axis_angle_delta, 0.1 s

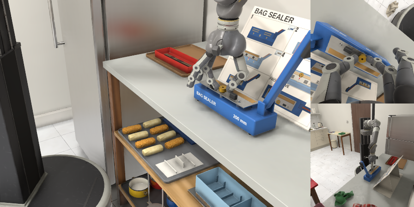R 745 -176 96, 0 0 -100, -91 41 0, 20, tips 0 -23 175, 30 95 176, 0 21 178, -30 95 176. Base. Camera 666 -1195 547, -11 88 -46, 99 12 -1

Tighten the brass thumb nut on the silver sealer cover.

position: 0.1 0.2 0.2; rotation: 0.00 0.01 1.00 1.5; gripper: 2.2; thumb: 0.0 -0.2 0.0; index: 0.0 0.0 0.0; middle: 0.0 0.2 0.0; ring: 0.0 0.0 0.0
base: 0.0 0.0 0.0
